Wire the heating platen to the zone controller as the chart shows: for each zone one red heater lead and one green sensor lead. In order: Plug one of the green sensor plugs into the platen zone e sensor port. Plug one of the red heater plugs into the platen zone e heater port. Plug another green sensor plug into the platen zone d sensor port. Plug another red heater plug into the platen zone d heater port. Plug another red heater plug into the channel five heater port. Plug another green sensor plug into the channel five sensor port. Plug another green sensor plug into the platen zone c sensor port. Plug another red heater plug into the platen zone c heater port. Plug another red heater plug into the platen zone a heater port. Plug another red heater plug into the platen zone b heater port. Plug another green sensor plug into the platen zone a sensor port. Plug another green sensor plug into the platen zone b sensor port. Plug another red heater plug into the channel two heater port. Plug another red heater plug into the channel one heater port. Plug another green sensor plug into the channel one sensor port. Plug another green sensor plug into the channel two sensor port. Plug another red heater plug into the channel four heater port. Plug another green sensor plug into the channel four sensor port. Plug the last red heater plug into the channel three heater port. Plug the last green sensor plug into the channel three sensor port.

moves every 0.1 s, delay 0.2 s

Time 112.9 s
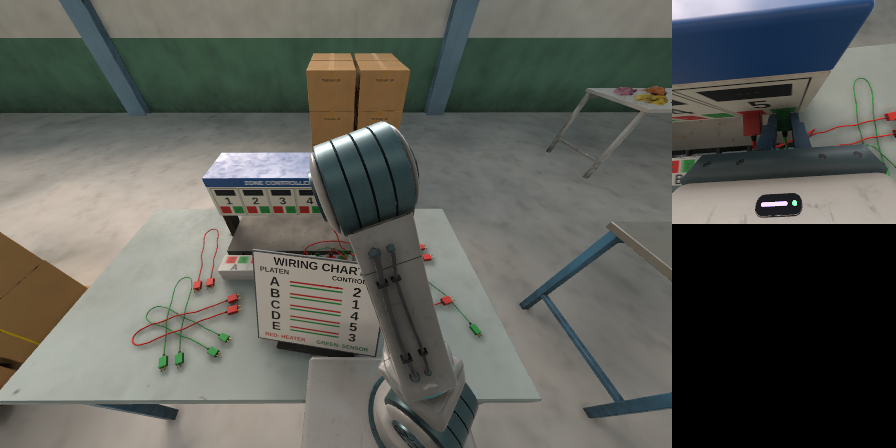C544 R507636401500582557600500499019e506534299

R500499519
R500502503500500500500
R500501504502500500500
hold
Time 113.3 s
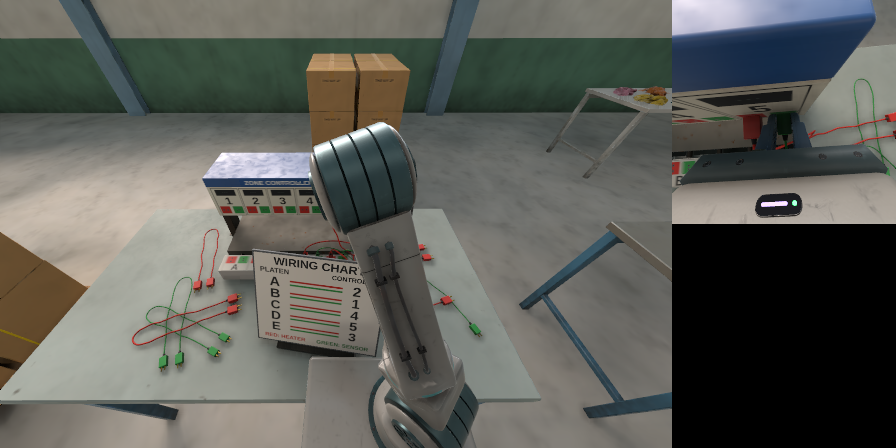C544 R507636402500582557600500499019e506535299

hold
hold
hold
R500500508502500500500
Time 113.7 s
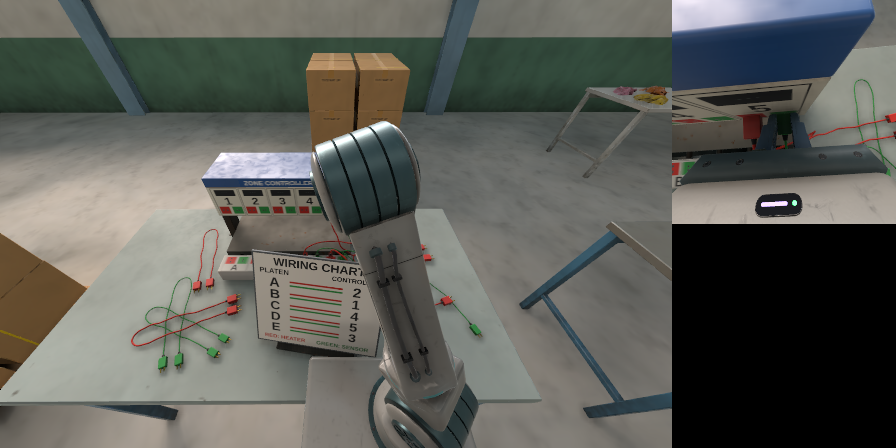C544 R507636401500581558600500499019e507534298

R500500509
R500500506
R500500502
R500500501
